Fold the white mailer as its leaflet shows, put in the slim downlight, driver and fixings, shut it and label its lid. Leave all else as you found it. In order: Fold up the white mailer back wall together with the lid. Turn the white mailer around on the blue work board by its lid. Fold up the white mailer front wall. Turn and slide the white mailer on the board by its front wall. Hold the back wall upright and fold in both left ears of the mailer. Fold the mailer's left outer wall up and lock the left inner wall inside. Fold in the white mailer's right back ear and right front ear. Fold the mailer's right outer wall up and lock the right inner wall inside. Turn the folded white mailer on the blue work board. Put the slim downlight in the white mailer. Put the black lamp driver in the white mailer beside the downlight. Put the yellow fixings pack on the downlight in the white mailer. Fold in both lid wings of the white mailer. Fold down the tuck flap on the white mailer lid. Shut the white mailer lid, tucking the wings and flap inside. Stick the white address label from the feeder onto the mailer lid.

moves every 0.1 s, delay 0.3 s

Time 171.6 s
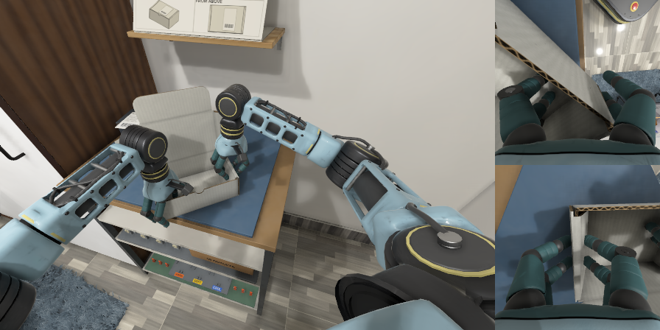C544 R484614361490599496409489461012t518487628i519515629m481515630r481487629e555579330 L445623334500600499463499407070t518543629i519457629m481456629r481543629e419571263 E467543

Rt500520489i500467478m500463475r500534476
hold
Rt500519489i500474483m500471479r500533476
hold
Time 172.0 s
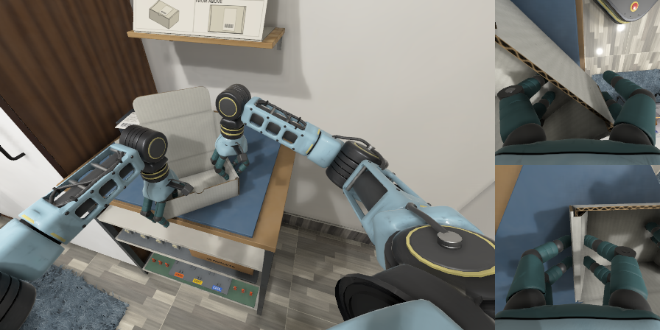C544 R484614361490599496409489461010t518487628i519514629m481514629r481487629e555579330 L445623334500600499463499407070t518543629i519457629m481457629r481543629e419571263 E467543

Lm500499500
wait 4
R500500499499500503500t500514493i500481489m500476485r500527483 Li500504501
R500502500497500507500t500510496i500486493m500482490r500522488
R501503500496500510500t500507497i500490495m500485492r500518490
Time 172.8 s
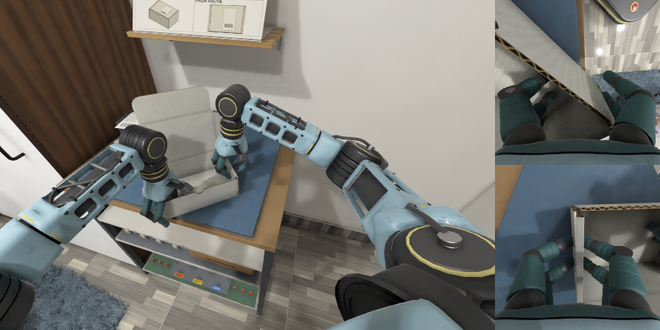C544 R484614361490599496409490461003t518489627i519509627m481509627r481490628e554579329 L445622334500600499463499407069t518543629i519458629m481457629r481543629e419571262 E467543

R501505500495500511500t500505498i500493497m500488494r500515492 Li500503501
R501507500494500513500t500504499i500494498m500490495r500513494
R501509500493500516500t500503499i500495498m500490495r500511495
R501511500492500517500t500502500m500490496r500509496
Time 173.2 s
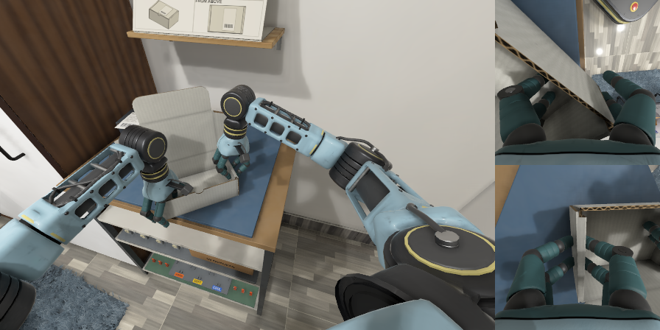C544 R484614362484598494410483461004t518489627i519509627m481510628r481489628e557580329 L444623334500600499463499407070t518543629i519457629m481457629r481543629e419571263 E467543

R501512500492500517500t500500501r500508497 Lm500501500
R500511500494500512500r500506498
Ri500493497m500490496r500505499
Rr500504500 Li500505502m500501501
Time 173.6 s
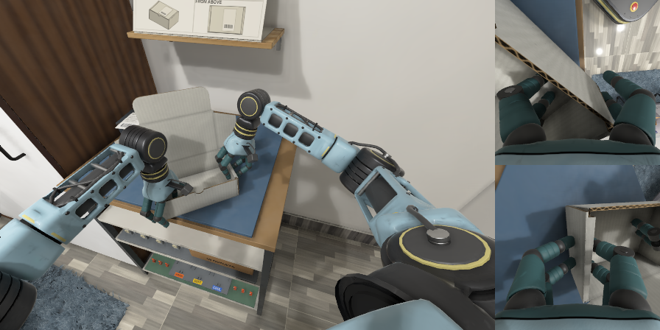C544 R484615362466593486414464463006t518490627i519512628m481512629r481491627e563582327 L444623334500600499463499407070t518543629i519457629m481456629r481543629e419571263 E467543

R498508499
Rr500503501 Lm500502501
R498507499500499498500
R497506499502499492500m500490496
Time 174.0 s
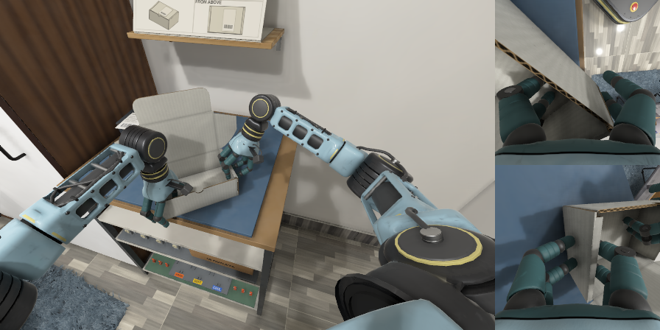C544 R484615363456588482419453465008t518489628i519514628m481514629r481493625e566584326 L444623334500600499463499407070t518543629i519457629m481456629r481543629e419571263 E467543

R496504498505499485500
R496502498507499480500i500493497
R495500499508499479500r500503500 Lm500502500
R495499499508499478500i500494498 Lm500502500
R496498499508499479500m500492497r500505499
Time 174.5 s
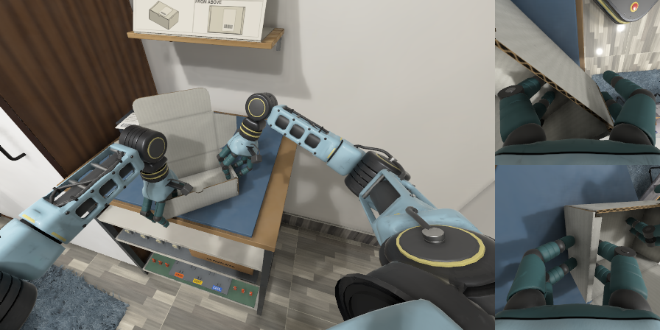C544 R484615362463592485416460464008t518489628i519514628m481514629r481493626e564583327 L444623334500600499463499407070t518543629i519457630m481456630r481543629e419571263 E467543

R497498499506500485500t500501499i500496499m500493497r500507498 L499504497m500502500
Ri500497499m500494498r500508497 L499498497i500504501
Rm500495498r500509496 L499484497
L499468497m500501500e502480505
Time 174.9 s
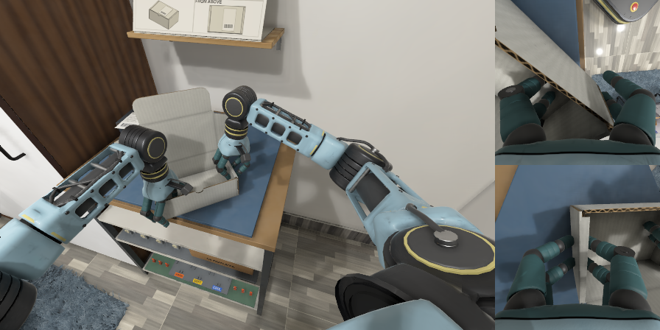C544 R484615362487599494409486460007t518489628i519512628m481511629r481490627e555580330 L444622334500600499463499407070t518543629i519457630m481457629r481543629e419571263 E467543

L500453497i500500499m500499500
Ri500498499 L498447495i500497499
L492443489
L487443484e484471495
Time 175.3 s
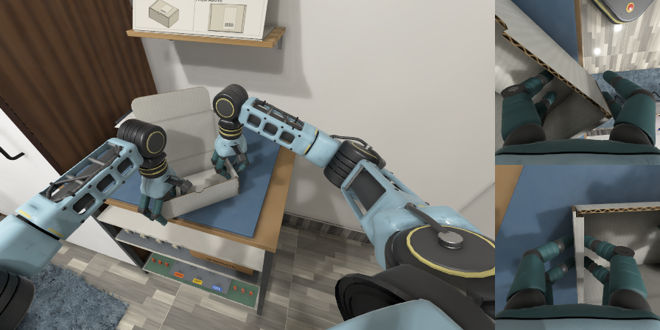C544 R484614361494600497408493460007t518488628i519512628m481512629r481490627e554579329 L445618333499600497463497407067t518543629i519460630m481458629r481543629e420568262 E467543

R499500499r500509496 L489459485e487476495
Le493486496
hold
hold
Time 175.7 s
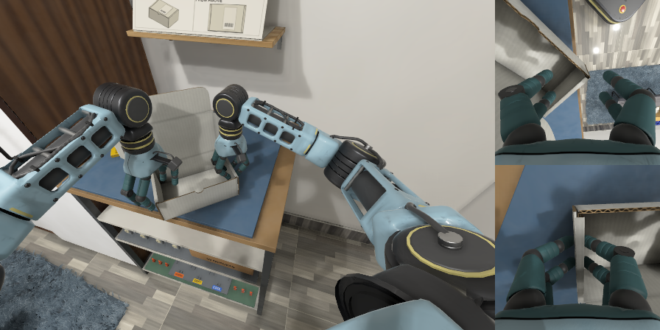C544 R484614361494600497408493460007t518489628i519512628m481512629r481491627e554579329 L442598330498600497463496407069t518543629i519458630m481457629r481543629e416559262 E467543

hold
hold
Rr500509495
R503499494500504500500t500506498i500490496m500486494r500517491
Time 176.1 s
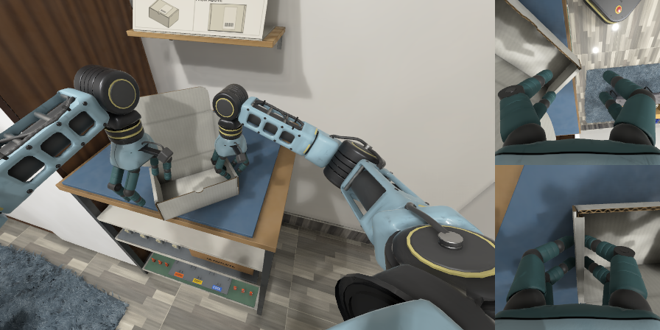C544 R484614362494600497408493460007t518489628i519512628m481512629r481491627e553579329 L441593329498600496463496407070t518543629i519457629m481457629r481543629e414555261 E467543

R509499487500511500500t500510495i500483492m500480490r500522486
R514499481500518500500t500510495m500479489r500522486
R517500478500521500500e522502494 L500499498
R516500477500523500500r500521486e521500494
R514500477500523500500
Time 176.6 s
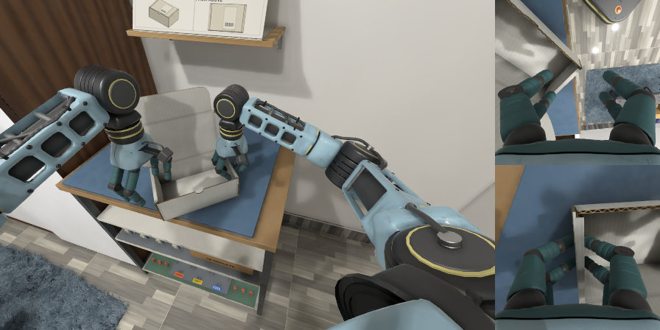C544 R485614360493600498407493465005t518490627i519511628m481512629r481492627e555579329 L441593329498600496463496407070t518543629i519457629m481457629r481543629e415555261 E467543

R512500477499523500500
R510499477499523500500
R509499477499523499500
R507500477500523499500
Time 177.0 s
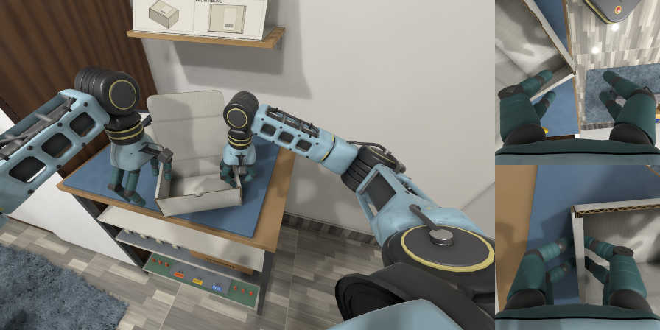C544 R491615353493600500401493491004t518490627i519511628m481512629r481493627e564581326 L441593329498600496463496407070t518543629i519457629m481457629r481543629e414556261 E467543

R506500478500522499500
R504499478500522500500i500485493r500522485
R503499479499523500500e507495499
R502499479499523500500e507494500
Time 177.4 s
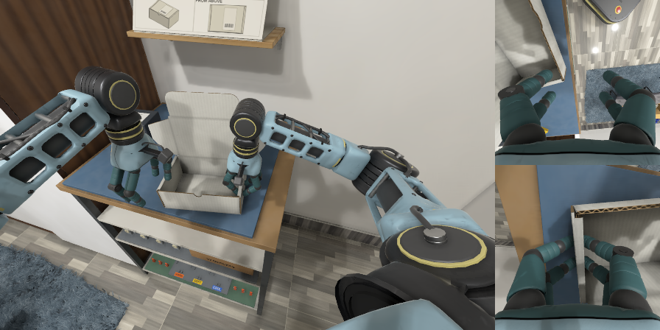C544 R494615345493600502402493519004t518490627i519510628m481512629r481493626e569581324 L441593329498600496463496407070t518543629i519457629m481457629r481543629e414556261 E467543

R501499480500523500500e503495501
R500500481500523500500
R499499485500519500500
hold
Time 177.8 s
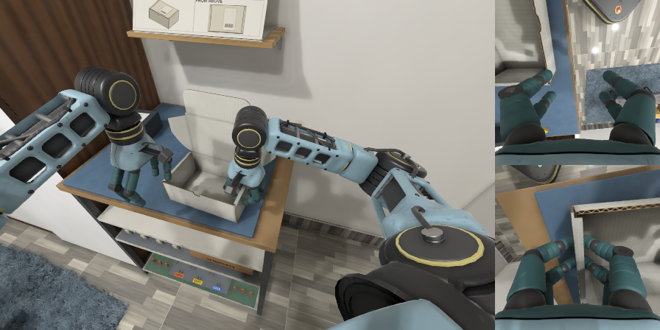C544 R495615338494600504411493545004t518490627i519510628m481512629r481493626e571580324 L441593329498600496463496407070t518543629i519457629m481457629r481543629e414556261 E467543

R500499495
R500500498
hold
hold
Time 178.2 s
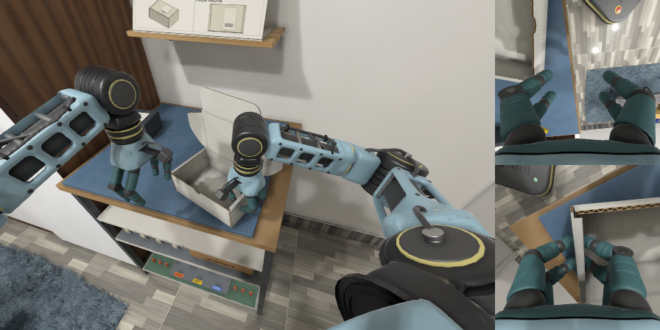C544 R495614333495600505424493564004t518490627i519510628m481512629r481493626e572580324 L441593329498600496463496407070t518543629i519457629m481457629r481543629e414555261 E467543

Rt500509496i500486493r500523484
Rt500507497i500489495m500484492r500518488 L497500496
R500498499t500502499i500496499m500494498r500506497 L486504483501500502500e478497487
R500497499t500499500i500501500m500501500r500499500 L472509468502500504500e459493474
R500493498t500497500i500503500m500503500r500497500 L462513457502499505500e449495463
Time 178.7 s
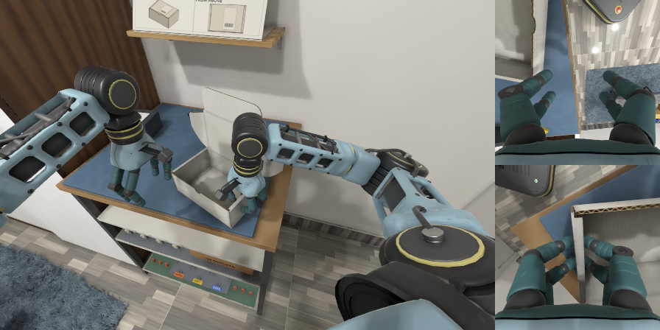C544 R495614332495600505424493565004t518490627i519510628m481512629r481493626e572580324 L441593329498600496463496407070t518543629i519457629m481457629r481543629e414555261 E467543

R500488497t500496500i500505500m500505500r500496500 L458514452502499505500e452501460
R503478496t500479503i500520502m500519501r500478503e502482505 L458514451502499505500e457505457
R505469495t500477503i500523502m500523501r500474503e502473508 L459514452502499506500
R506460492t500482502i500519502m500518501r500478503e504469508 L459514452501499506500
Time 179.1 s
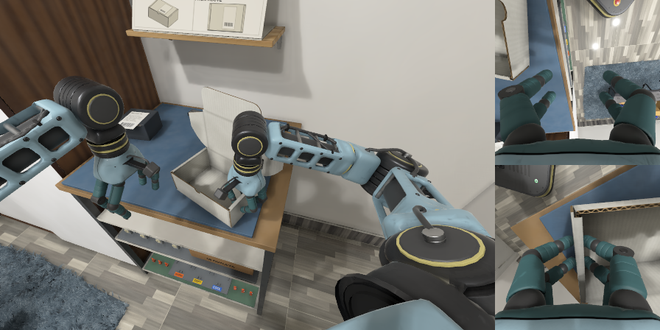C544 R495614332495600505424493565008t518488627i519512628m481515629r481491627e571580324 L433596320494600498463496407070t518543629i519457629m481457629r481543629e403554253 E467543

R506456488t500491501i500511501e501468507 L459514452501499506500
R505452481r500494501e498467507 L459514452501499506500
R504451476e498463506 L459514453502498506500
R502464481 L458514453502498506500
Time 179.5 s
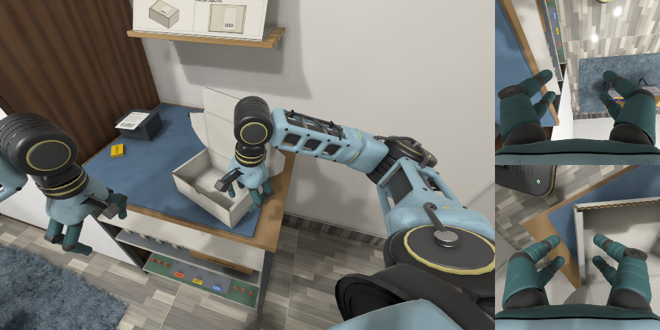C544 R497604331494600505424492565050t518466630i519532630m481534630r481468630e573572326 L419601304487599502464497407070t518543629i519457629m481457629r481543629e388556237 E467543

Ri500501500 L458514452502499506500
L459514453501499506500
L460514453501499506500
R501500499 L460514454501499506500
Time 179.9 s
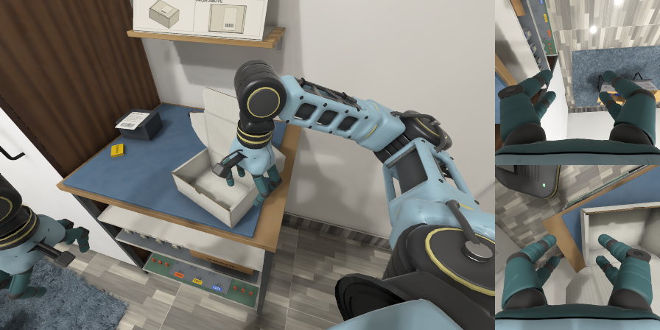C544 R498588325494600506424492565058t518463631i519537631m481538631r481463631e573561328 L404606288480598504466497406070t518543629i519457629m481457629r481543629e380558218 E467543

L463513456502499506500
L474509469
L488504484
hold
